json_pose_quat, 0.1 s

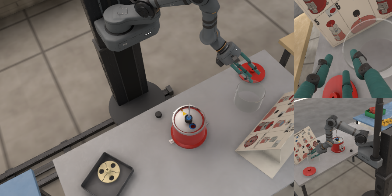R 577 443 130, 65 43 -62, 55 -83 0, 44. Base. Camera 1151 -306 1305, -52 18 -83, 47 87 -11
{"arm": {"position": [0.577, 0.443, 0.130], "rotation": [0.125, -0.862, -0.261, -0.417], "gripper": 0.044}, "base": [0.000, 0.000, 0.000]}

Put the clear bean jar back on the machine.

{"arm": {"position": [0.589, 0.455, 0.097], "rotation": [0.125, -0.862, -0.260, -0.417]}}
